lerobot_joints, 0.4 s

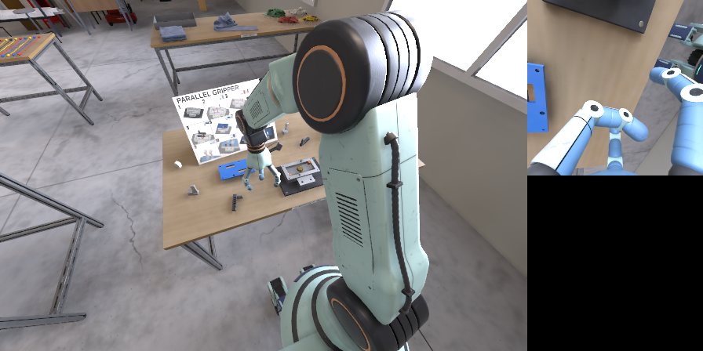R joints -10 23 106 -3 55 -153, 405 67 94, -21 -6 -98, -95 27 18, 77, tips 0 28 101, 48 28 147, -48 28 147. Torso joints 278. Base. Camera 41 187 658, 55 -19 -81, -32 -95 0
{"j1.pos": -9.9, "j2.pos": 23.2, "j3.pos": 106.1, "j4.pos": -3.0, "j5.pos": 55.5, "j6.pos": -152.7, "grip.pos": 54, "thumb_x.pos": 0.0, "thumb_y.pos": 28.2, "thumb_z.pos": 100.8, "index_x.pos": 48.5, "index_y.pos": 27.7, "index_z.pos": 146.8, "middle_x.pos": -48.3, "middle_y.pos": 27.9, "middle_z.pos": 147.0, "t1.pos": 277.8, "forward.pos": 0.0, "left.pos": 0.0, "turn_left.pos": 0.0}

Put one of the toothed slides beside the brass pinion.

{"j1.pos": -9.3, "j2.pos": 23.0, "j3.pos": 107.9, "j4.pos": 5.2, "j5.pos": 55.5, "j6.pos": -138.8, "grip.pos": 54, "thumb_x.pos": 0.0, "thumb_y.pos": 27.9, "thumb_z.pos": 101.8, "index_x.pos": 48.9, "index_y.pos": 28.0, "index_z.pos": 145.9, "middle_x.pos": -49.0, "middle_y.pos": 28.3, "middle_z.pos": 146.1, "t1.pos": 277.9, "forward.pos": 0.2, "left.pos": -0.2, "turn_left.pos": 0.0}
